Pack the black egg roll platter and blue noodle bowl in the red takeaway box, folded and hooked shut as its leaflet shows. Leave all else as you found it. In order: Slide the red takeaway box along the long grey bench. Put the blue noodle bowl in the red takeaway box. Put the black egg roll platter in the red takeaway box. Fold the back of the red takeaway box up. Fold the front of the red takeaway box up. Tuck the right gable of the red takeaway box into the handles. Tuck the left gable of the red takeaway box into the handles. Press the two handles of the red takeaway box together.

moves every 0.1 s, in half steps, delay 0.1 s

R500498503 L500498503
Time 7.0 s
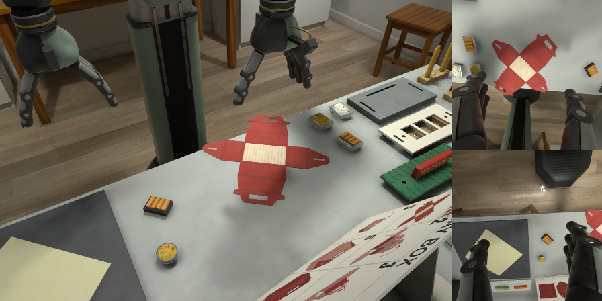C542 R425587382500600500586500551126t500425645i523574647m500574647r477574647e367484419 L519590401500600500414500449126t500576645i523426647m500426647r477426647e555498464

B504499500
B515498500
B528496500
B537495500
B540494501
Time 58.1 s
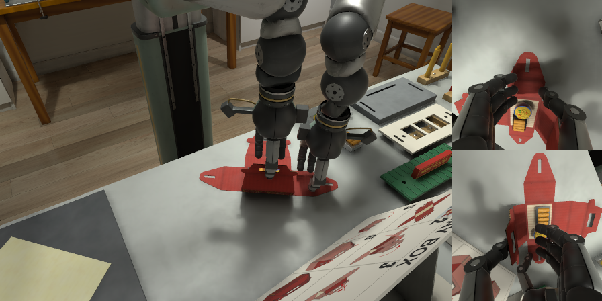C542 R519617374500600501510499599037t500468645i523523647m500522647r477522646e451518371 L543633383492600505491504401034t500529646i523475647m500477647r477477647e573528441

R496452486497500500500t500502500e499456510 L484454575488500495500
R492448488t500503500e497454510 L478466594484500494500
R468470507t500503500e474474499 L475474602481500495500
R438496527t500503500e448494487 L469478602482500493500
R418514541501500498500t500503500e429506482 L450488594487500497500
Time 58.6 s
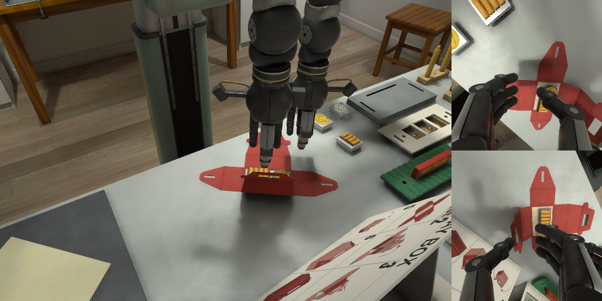C542 R512607374500600500510500599034t500471645i523523647m500523647r477522646e443508371 L537622407498599488491488401030t500526645i523476647m500477647r477477647e590519457

R417524545502500494500t500504500e423516482 L433504580491500498500
R430548546503500490500t500504500e429534482 L435524565496500499500
R447570541506500487500e437562481 L443540552497500500500
R471584528505500491500 L467552530
R488586514504500495500 L490552512
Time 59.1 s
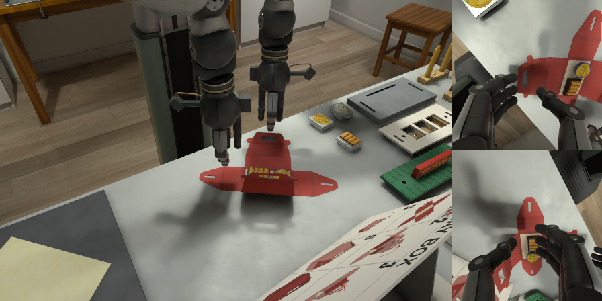C542 R496620384508600502510497599030t500475645i523523647m500523647r477522646e427516367 L522628423499598483491483402030t500525645i523476647m500477647r477477647e587523453

R499574507 L502530504
R500556506
R499540504
R497528503 L499498504
R499516502
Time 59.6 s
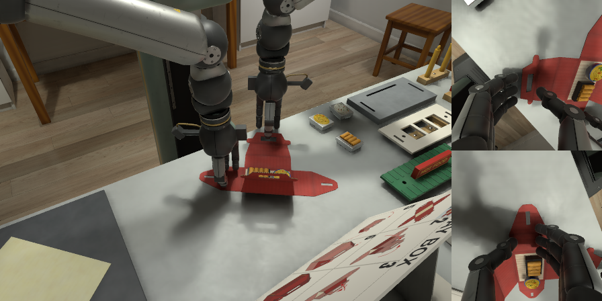C542 R495638385509600503510496599030t500475645i523523647m500523647r477522646e427529366 L522633423499599483491483402030t500525645i523476647m500477647r477477647e586528451

hold
L500500500
hold
hold
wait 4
L503508503500502500500
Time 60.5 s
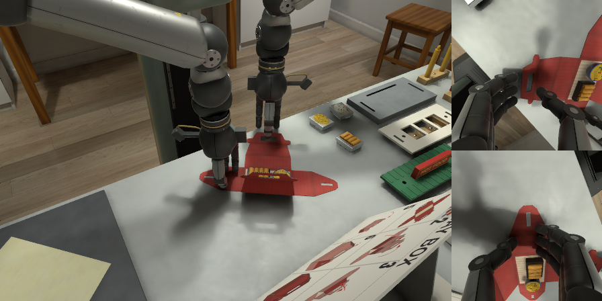C542 R495638385509600503510496599029t500476645i523523646m500523647r477522646e428529366 L522633423499599483491483402030t500525645i523476647m500477647r477477647e586528451

Rt500499501 L507516501500504500500
L505518497
L501514493
L498508493
L498502490
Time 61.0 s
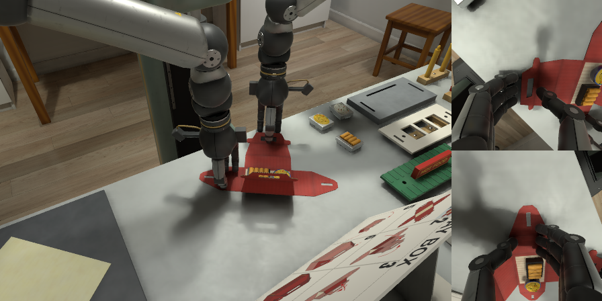C542 R495638385509600503510496599029t500476645i523523646m500523647r477522646e428529366 L523637422498599483489483402030t500525645i523476647m500477647r477477647e586531452

L498496490
Ri500500501 L499492492497500500500t500497500i500503500m500502500r500502500
L500488494492502501500t500494500i500506500m500505500r500505500
L498488499485500503500
L500492500483500501500t500494500i500506500m500505500r500505500
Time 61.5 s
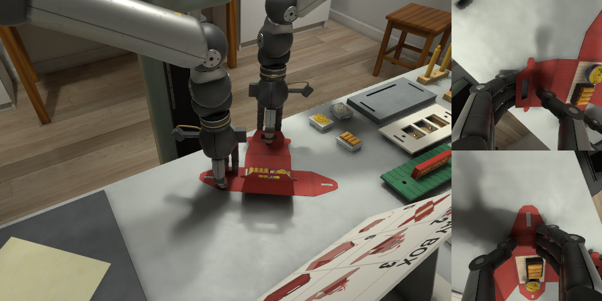C542 R495638385509600503510496599029t500476645i523523647m500523647r477522646e428529366 L522636420498598481489481403027t500523645i523479647m500479647r477479647e586530452

L500498497486500501500t500494500i500506500m500505500r500505500
L498502496490500502500t500494500i500506500m500505500r500505500
L500506497493500502500t500494500i500507500m500505500r500505500
L500506500t500494500i500507500m500506500r500505500
Rt500498500 L500504503t500494500i500507499m500506500r500505500
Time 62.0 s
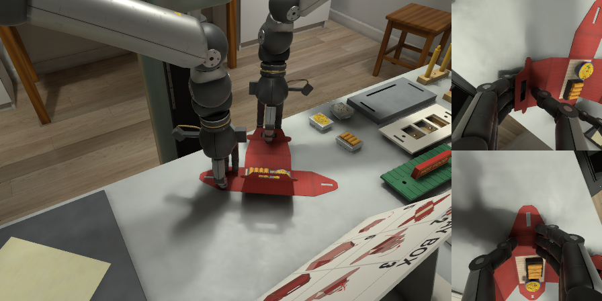C542 R495638385509600503510496599029t500476645i523523647m500523647r477522646e428529366 L522636419496595470490469405012t500515645i523487647m500486647r477486647e589532455

L499502502t500494500i500507499m500506500r500505500
Lt500494500i500502499m500506500r500505500
L498498499m500505500r500506500
Rt500499501 L500494497501500498500t500495498i500504498m500502499r500502499
L498484490507500498500t500488494i500509497m500506497r500506497
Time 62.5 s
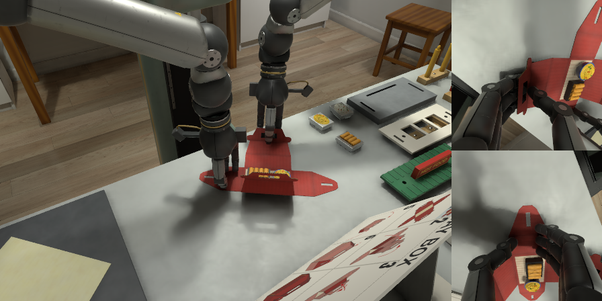C542 R495638385508600503510496599030t500475645i523522647m500523647r477522646e428529366 L522636419496595469490469406000t500510646i523491647m500492648r477491647e590533455

L497474482511500499500t500481489i500513495m500510494r500509495
Ri500501500 L497470476514500499500t500480488i500513494m500512494r500510495
L496470471517500499500i500513495m500512495r500510496
L495476472518500497500m500512495
L493480474518500497500t500482490r500510496
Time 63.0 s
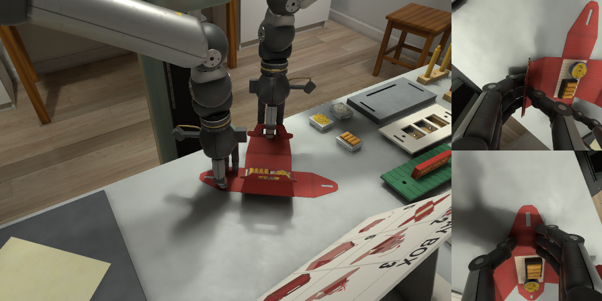C542 R495638385508600503510496599030t500475645i523523647m500523647r477522646e428529366 L522630414498598480489480403000t500507644i523493646m500493646r477493646e586527451

Ri500501500 L495484475517500499500
L497486476517500499500e470486477
L495490478517500499500e468488476
Ri500501501 L493490474517500499500e462490473
L493490468517500499500
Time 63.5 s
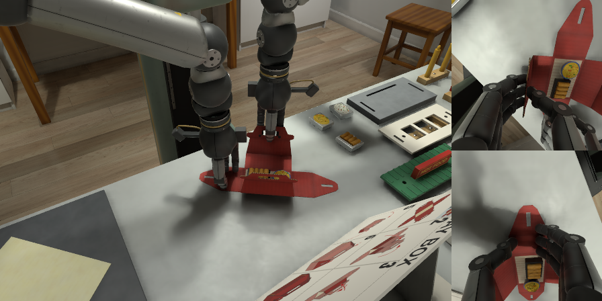C542 R495638385509600503510496599029t500475645i523523646m500523647r477522646e428529366 L521627408500600496489496401000t500507644i523494647m500493646r477493646e578523445

L495490462517500499500
L495488456511500499500
L493486452
L493486452
L493488452e459486481
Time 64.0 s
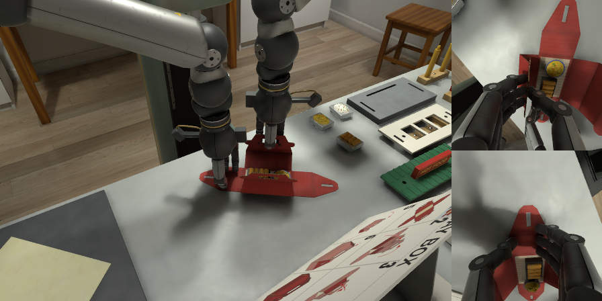C542 R495638385509600503510496599029t500475645i523523647m500523647r477522646e428529366 L520624397501600508489508401000t500507645i523494647m500494646r477493646e567521438

L494490451e451478480
L494494451
L493500455
L494504461
L498502477
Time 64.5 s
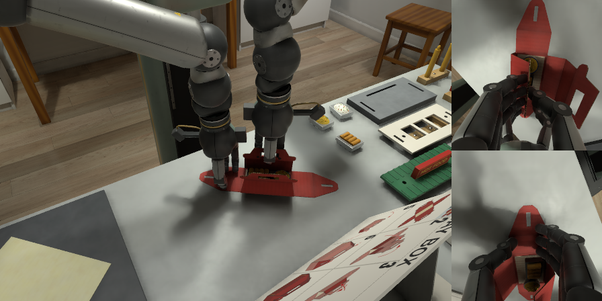C542 R495638385509600503510496599030t500475645i523523647m500523647r477522646e428529366 L518622382501600508489508401000t500507645i523494647m500494646r477493646e554519432

Lt500485492i500509496m500508496r500507497
L501498508496502502500t500495498i500503499m500503499r500503499
L503494515493500502500t500501500i500499500m500499500r500499500
L503492518490500502500
L502492520489500501500t500500499i500499500m500499500r500499500
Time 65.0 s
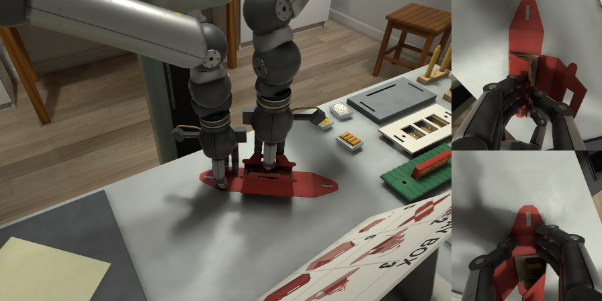C542 R495638385509600503510496599029t500475645i523523647m500523647r477522646e428529366 L518622382501600505489505401000t500510645i523493647m500493646r477493646e558518434

L502494520490500499500t500500499i500499500m500499500r500499500
L502492520492500501500t500502499i500497500m500497500r500497500
L502490523493500502500t500506499i500491500m500492500r500492500
Ri500502500 L502490528496500502500t500511499i500487499m500489500r500489500
L504490529t500512500i500488500m500488500r500488500
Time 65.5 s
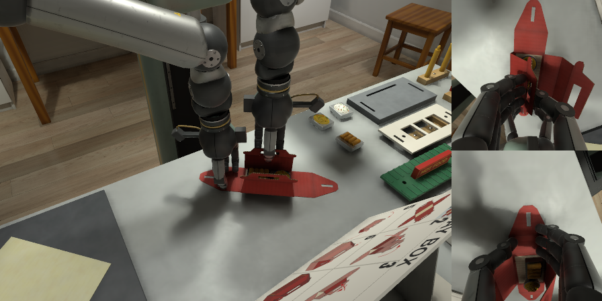C542 R495638385509600503510496599029t500475645i523523647m500523647r477522646e428529366 L519620386500600497489497401005t500512645i523490647m500490646r477490646e565516437

L505492528t500510500i500491500m500490500r500490500
L504490527503500500500m500494500r500495500
Rt500498500i500501501 L504486527506500500500
L502476525
L503466524503500500500
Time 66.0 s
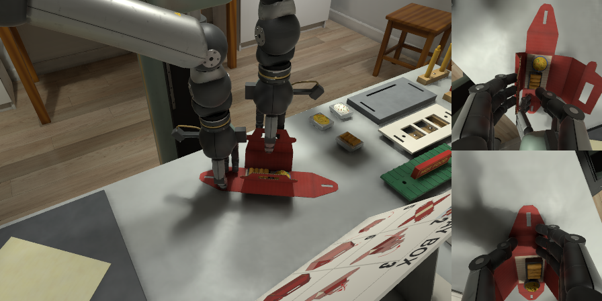C542 R495638385509600503510496599029t500476645i523523646m500523647r477522646e428529366 L520617394500600499489499401030t500524645i523477647m500477646r477477646e570513441

L503454524
L501448514
Rt500499501 L497466482
L493488452
L492496444
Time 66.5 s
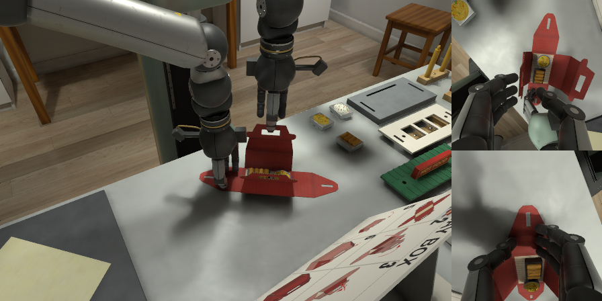C542 R495638385509600503510496599030t500475645i523522646m500523647r477522646e428530366 L520607396500600499489499401030t500525645i523477647m500477646r477477646e570508443

L495498456
Ri500502501 L498498477
hold
L502498501
hold
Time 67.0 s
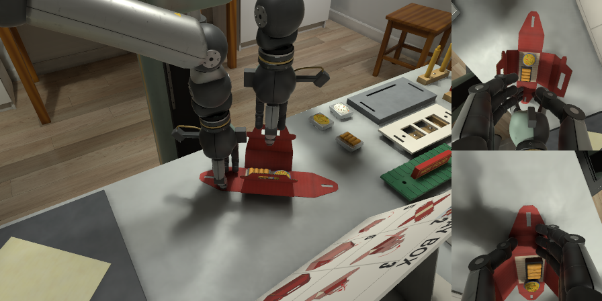C542 R495638385509600503510496599029t500475645i523523647m500523647r477522646e428529366 L519606386500600500489500401030t500525645i523477647m500477646r477477646e564509439

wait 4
L503500503
hold
hold
hold
Lt500504500i500496500m500497500r500496500
Lt500507500i500493500m500493500r500493500
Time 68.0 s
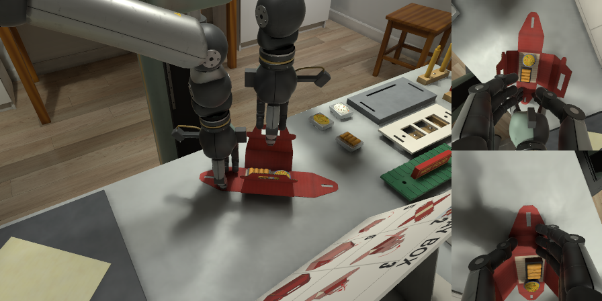C542 R495638385509600503510496599030t500475645i523523647m500523647r477522646e428529366 L519607386500600500489500401030t500525645i523477647m500477646r477477646e564509439

Rt500499501 Lt500510500i500490500m500490500r500490500
Lt500512500i500489500m500489500r500488500
Lt500512500i500488500m500488500r500488500
Ri500501501 Lt500513500i500488500m500488500r500488500
Lt500513500i500488500m500488500r500488500
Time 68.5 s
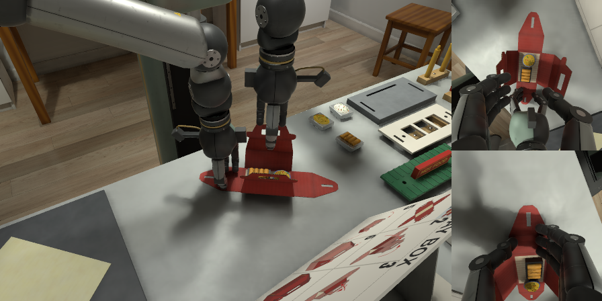C542 R495638385509600503510496599029t500476645i523523647m500523647r477522646e428529366 L519607386500600500489500401060t500539645i523461647m500461647r477461646e564509439

Lt500513500i500488500m500488500r500488500
Lt500513500i500488500m500488500r500487500
Lt500513500i500488500m500488500r500488500
Rt500498501 Lt500513500i500488500m500488500r500488500
Lt500512500i500488500m500488500r500488500
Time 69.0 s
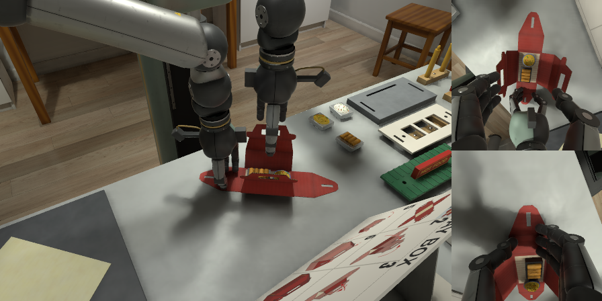C542 R495637385509600503510496599029t500475645i523523647m500523647r477522646e428529366 L519607386500600500489500401096t500557645i523444647m500444647r477444647e564509439

Lt500513500i500488500m500488500r500488500
Lt500512500i500488500m500489500r500490500
Lt500509501i500491500m500491500r500492500
Li500494500m500494500r500494500
Lt500505500r500496500
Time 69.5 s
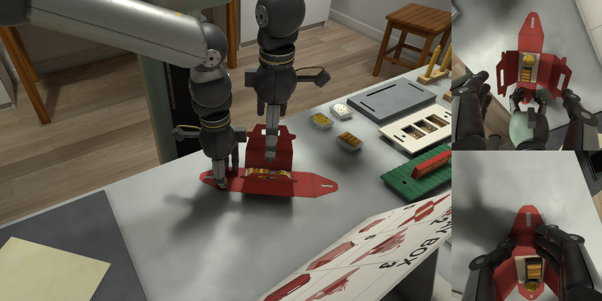C542 R495637385509600503510496599030t500475645i523523647m500523647r477522646e428529366 L519607386500600500489500401126t500572645i523428647m500428647r477429647e564509439

hold
Rt500498500 L502500504497500500500
L504500511492500501500
L504502517485502503500
L505504519480502502500
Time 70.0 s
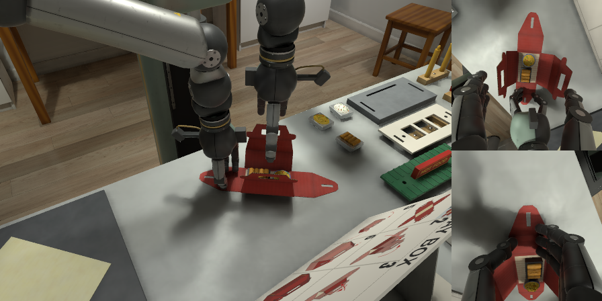C542 R495638385509600503510496599030t500475645i523523647m500523647r477522646e428529366 L519607387500600495489495401126t500576645i523426647m500426647r477426647e566509440

L503508518479502503500e539502525
Ri500502501 L501518514479500503500e533508520
Rt500499501 L500524503482500503500
L498520477
L495514454
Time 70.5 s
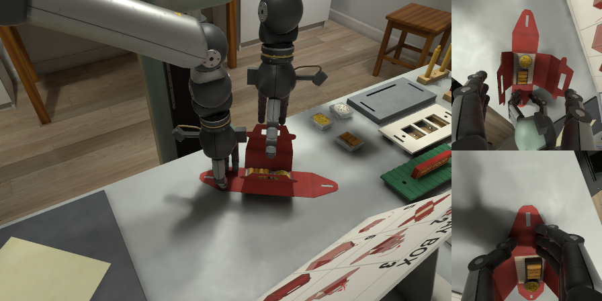C542 R495638385509600503510496599030t500475645i523522647m500523647r477522646e428529366 L520612388497597478488478403126t500576645i523426647m500426647r477426647e575511445

L492508444501500498500
R499506502 L493506450506500500500
L496510468513500497500
L499514486518500497500
L498516496520500498500
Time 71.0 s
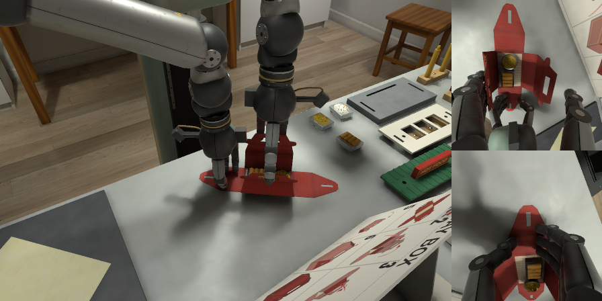C542 R495638385509600503510496599029t500476645i523523647m500523647r477522646e428529366 L518615377499599487488487402126t500576645i523426647m500426647r477426647e565514438

Ri500502500 L501518508520500498500
L505520538521500497500
L508520556518500497500t500498500i500502500m500502500r500502500
L506512539511500499500t500494500i500506500m500506500r500506500
Lt500491500i500509500m500509500r500509500
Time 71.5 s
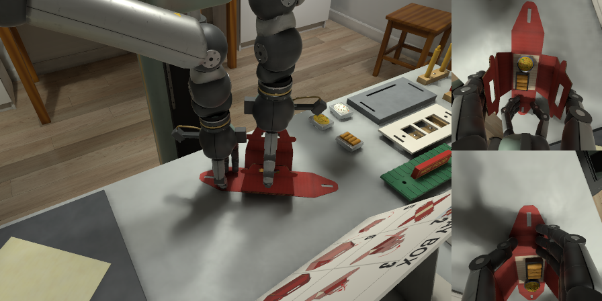C542 R495638385509600503510496599029t500476645i523524646m500523647r477522646e428529366 L519620385500600503488503401126t500575645i523427647m500428647r477427647e561517435

Ri500501501 Lt500489499i500510499m500510499r500510499
Lt500490499i500510499m500510499r500511499
Lt500492499i500510499m500510499r500511499
Lt500494500i500510500m500511500r500511500
Ri500501501 Lt500494500i500511500m500511500r500511500
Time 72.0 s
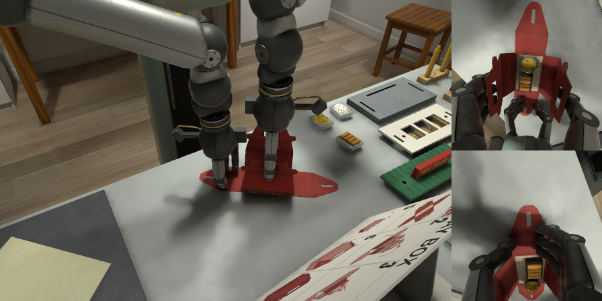C542 R495638385509600503510496599029t500476645i523523647m500523647r477522646e428529366 L519620385500600504488504401100t500561645i523443647m500443646r477443646e561517435

Lt500493500i500511500m500512500r500512501
Lt500492500i500512500m500512500r500512501
Rt500497501 Lt500491500i500512500m500512500r500512500
Ri500501501 Lt500491500i500512500m500512500r500512500
Lt500490500i500512500m500512500r500512500
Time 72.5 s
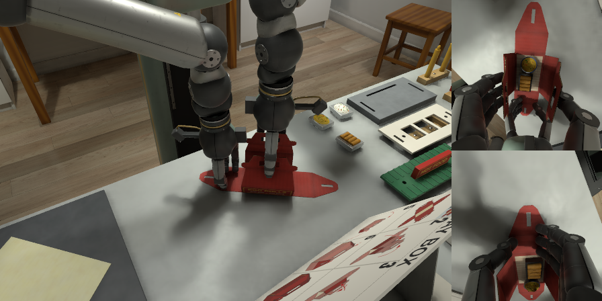C542 R495638385509600503510496599029t500476645i523523647m500523647r477522646e428529366 L519620385500600504488504401075t500552645i523459647m500460646r477460647e561517435

Lt500490500i500512500m500512500r500512500
R500502503 Lt500490500i500512500m500512500r500512500
R499490504500504500500t500497500 L500500503t500490500i500512500m500512500r500512500
R492476509500506500500i500501500 Lt500489500i500512500m500512500r500512500
R475466511499504502500t500500499 Lt500488500i500512500m500512500r500513500
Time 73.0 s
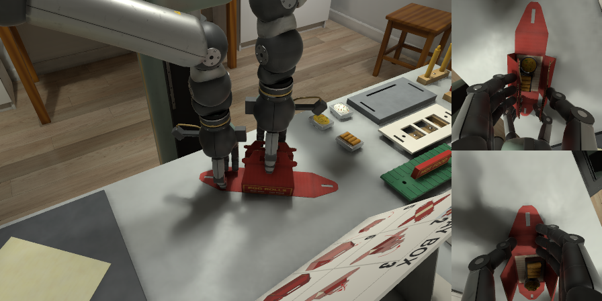C542 R494635386509600503513496599032t500473645i523524647m500523647r477522646e427528366 L519620385500600504488504401043t500538645i523478647m500478647r477478647e561517435

R454466511497502503500t500502500i500499499 Lt500488500i500505500m500505500r500506500
R440464512496500505500t500502500e458470504 Lt500487500i500506500m500505500r500506500
R431466510496500507500 Lt500487500m500503500
R432482500496500507500 Lt500487500
R437502491498500509500 Lt500497499r500503499
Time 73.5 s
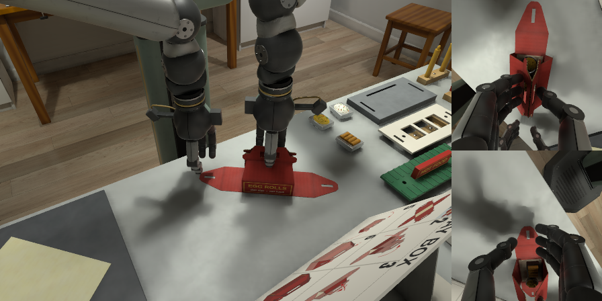C542 R478627387504600500513499599030t500475645i523523646m500523647r477522646e414522367 L519620385500600504488504401019t500523646i523486647m500486647r477486647e561517435

R450522484499500507500 Lt500488494i500507497m500507497r500509496
R467536483500500506500 Lt500480489i500513494m500512495r500515493
R485540490 L500500503t500479490
R498536499 Lt500483492i500512496m500511496r500512496
R503526503 L500500503501500498500t500489496r500508498
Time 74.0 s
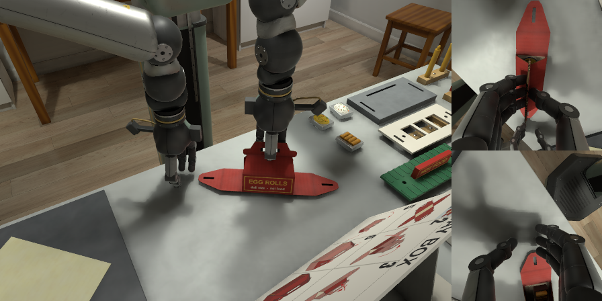C542 R470636384500600500513500599030t500475645i523523646m500523647r477522646e410527367 L519620385500600504488504401000t500510640i523494644m500494644r477495643e561517435

R502518504 Lt500491497i500508498m500507498
Lt500492497r500507498
Lt500493498i500506498m500505499r500506498
Lt500495499i500504499m500503499r500503499
Rm500501500 Lt500498500i500502500m500502500r500501500
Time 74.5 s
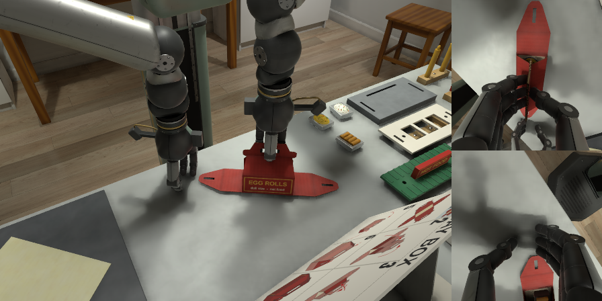C542 R470638384500600500513500599030t500475645i523523646m500522646r477522646e410529367 L519620385501600505488505401000t500512642i523495645m500496644r477497645e560517435

Rr500501500 Lt500500501i500501500m500501500r500499501
L500500503502500501500t500502501i500499500m500499500r500499501
Lt500502501i500501500m500501500
Rm500501501r500501501 Lm500500501
Ri500500501 L502500501t500501501i500500501
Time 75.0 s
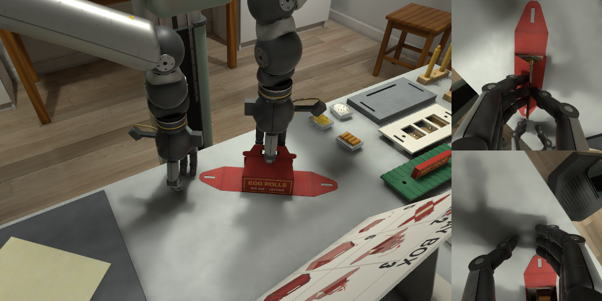C542 R470638384500600500513500599030t500475645i523523646m500523646r477523646e410529367 L519620385500600506488506401003t500515644i523494646m500495645r477495646e560518435

L502502501501500498500m500499500
L500502503503500500500t500501500m500499500
Rt500501500 L500502503503500500500t500501500r500500501
Rr500502501 L503502503503500500500
L500502503503500500500
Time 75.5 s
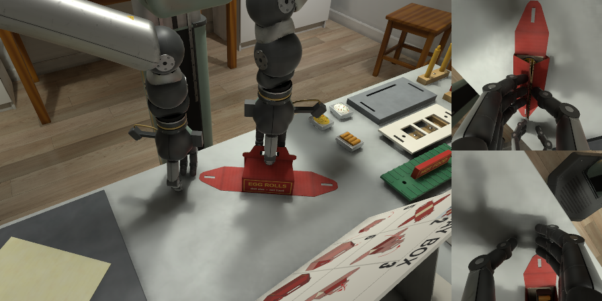C542 R470638384500600500513500599029t500475645i523523647m500522647r477522647e410529367 L519621385501600508488508401006t500517644i523494647m500493646r477494647e559518434

L500504503506500500500
Rm500502500 L500504503506500500500r500501499
L502504501504500498500
Ri500501500 L502504501504500498500
Rt500499500r500503500 L500504503506500500500
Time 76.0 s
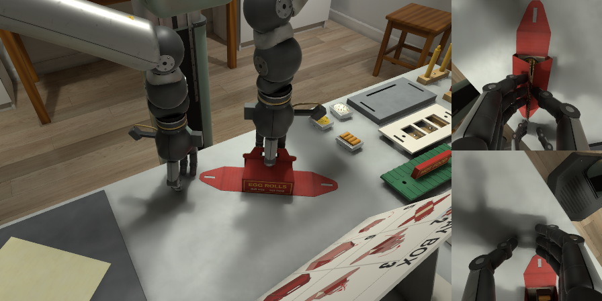C542 R470638384500600500513500599030t500476645i523523647m500523647r477522647e410529367 L519622385502599511488512401006t500517644i523494647m500493646r477494647e556519433

hold
L500504503
Lt500499500
Lt500494498i500503498m500503499r500504498
Rm500500501 Lt500493498i500504498
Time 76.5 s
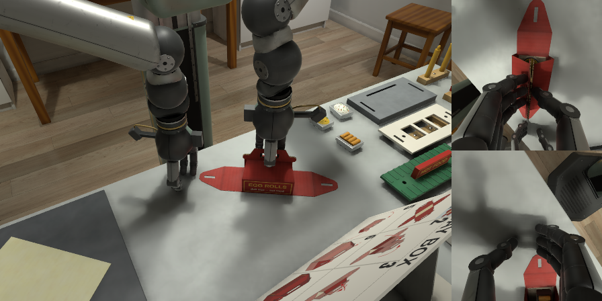C542 R470638384500600500513500599030t500476645i523523646m500524646r477524646e410529367 L519622385502599513488514402006t500517644i523494647m500493646r477494647e554520432

Rr500501501 Lt500492497r500505498
Li500503499m500503499
Lt500493498i500504499m500503499
Lr500505498
Lt500492497i500505498m500504498
R504504501m500500501r500501501 L502502504t500491497r500506498
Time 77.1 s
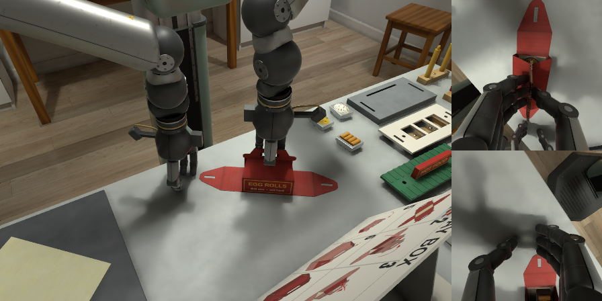C542 R471638384500600500513500599030t500475645i523523647m500523647r477523647e410529367 L519622385502599513488514402001t500513644i523495646m500495646r477496646e554520432

R510502501 L500504506t500490496i500506498m500505498
R513502500 L502506507t500489495i500506497m500505498r500507497
R513502500e523496498 L502506507
R513502500m500501500 L502506507t500487495i500507497m500506498r500508497
R513502500r500501500 L502508507
